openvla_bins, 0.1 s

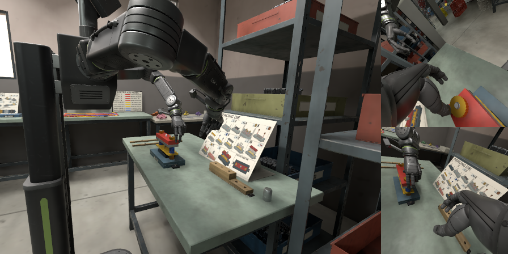R 53 20 704, -37 87 33, 44 -14 88, 40, tips 12 13 105, 20 65 106, 5 66 106, -8 34 55, -17 33 50. L -73 61 917, -3 98 17, -35 -17 92, 51, tips 1 -5 103, 20 -69 105, 5 -69 105, -8 -34 55, -18 -33 50. Base. Camera 372, 4 -98 -18

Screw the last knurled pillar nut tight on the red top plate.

128 128 128 128 128 128 127 128 128 128 128 128 128 128 128 128 128 128 128 128 128 128 124 128 128 128 128 128 132 129 127 128 128 128 128 128 128 128 128 128 128 128 128 128 128 128 128
